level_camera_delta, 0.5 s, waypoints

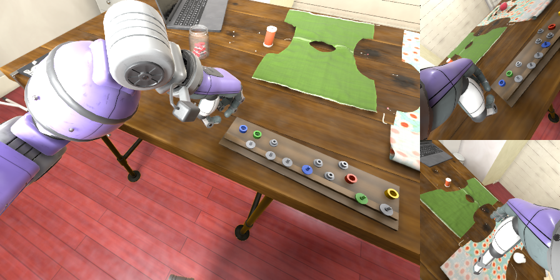R 421 45 239, 0 100 0, 20 0 98, 96, tips 15 -12 123, 21 106 124, 4 106 125, -13 107 122. L 24 304 266, 6 100 4, -79 7 -61, 2, tips 18 -35 107, 18 -60 108, 6 -43 74, -10 -40 66. Base. Head 11 55. Camera 355, 0 82 57, 100 0 0

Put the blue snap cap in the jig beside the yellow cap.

R500500500 L644507420500522499501t500500499i500500500m500500500r500500499 B500500500
